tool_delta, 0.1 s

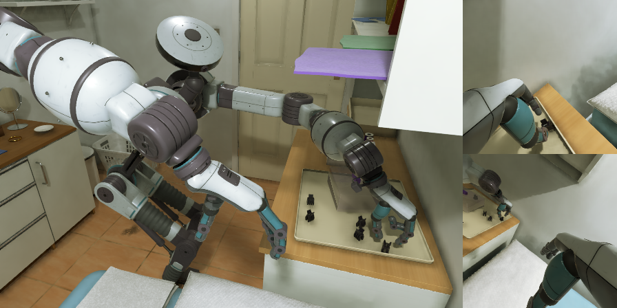R 12 411 455, 0 100 0, 98 0 -20, 119, tips 21 -14 152, 30 130 154, 6 130 155. L 466 638 715, 0 100 0, -89 0 45, 17, tips 21 -32 153, 23 -84 155, 9 -54 92. Base. Camera 701, 0 45 89, 100 0 0

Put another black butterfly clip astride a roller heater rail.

R500500500 L499501519500500500495t500496500i500506500m500500500 B500500500
